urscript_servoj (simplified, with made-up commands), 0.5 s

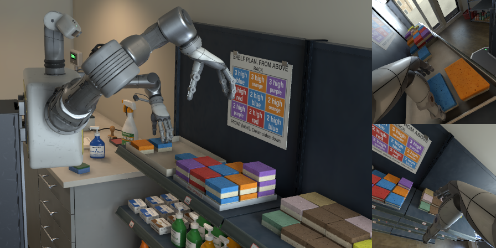R joints 143 102 -106 140 98 -77 64, 465 -312 417, 0 0 -100, 100 0 0, 104, tips 9 -10 133, 25 112 135, 7 113 135, -11 113 131. L joints 25 79 -22 92 116 -78 -69, 536 502 62, 0 0 -100, -18 98 0, 104, tips 8 13 132, 25 -115 134, 7 -115 134, -11 -115 130. Torso joints 920. Base. Camera -84 -1800 733, 30 92 -25, 95 -30 3
right: servoj([2.5008, 1.7844, -1.8585, 2.4358, 1.7057, -1.3441, 1.1136])
right: rq_move(0)
right: set_thumb([0.009, -0.010, 0.133])
right: set_index([0.025, 0.112, 0.135])
right: set_middle([0.007, 0.113, 0.135])
right: set_ring([-0.011, 0.113, 0.131])
left: servoj([0.4401, 1.3781, -0.3835, 1.6023, 2.0197, -1.3666, -1.2128])
left: rq_move(0)
left: set_thumb([0.008, 0.013, 0.132])
left: set_index([0.025, -0.115, 0.134])
left: set_middle([0.007, -0.115, 0.134])
left: set_ring([-0.011, -0.115, 0.130])
set_torso([0.920])
set_base([0.000, 0.000, 0.0000])

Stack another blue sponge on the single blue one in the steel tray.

left: servoj([0.4217, 1.3352, -0.4009, 1.5760, 1.9849, -1.3495, -1.2516])
left: rq_move(6)
left: set_thumb([0.009, 0.007, 0.134])
left: set_index([0.025, -0.110, 0.135])
left: set_middle([0.007, -0.109, 0.135])
left: set_ring([-0.011, -0.108, 0.131])
set_base([0.000, 0.000, 0.0001])
